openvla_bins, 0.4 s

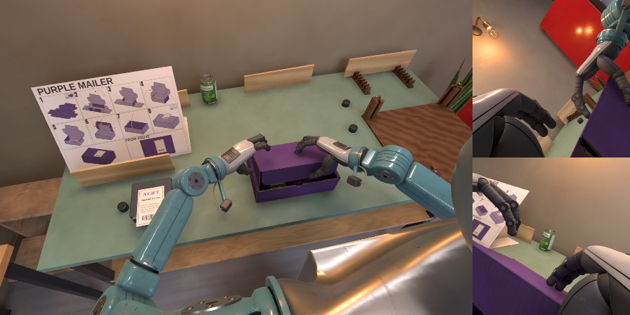R 203 15 724, -49 45 75, -39 -88 28, 68, tips 15 5 124, 21 86 125, 5 90 125. L 61 4 698, 51 13 85, -53 82 19, 63, tips 15 -8 124, 21 -87 126, 4 -86 125. Base. Camera 1517, -4 -59 -81

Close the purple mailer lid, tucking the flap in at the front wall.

131 144 123 78 137 124 159 127 129 128 128 128 128 128 126 128 89 137 108 128 128 128 170 128 129 128 128 128 128 128 128 128 128 128 128
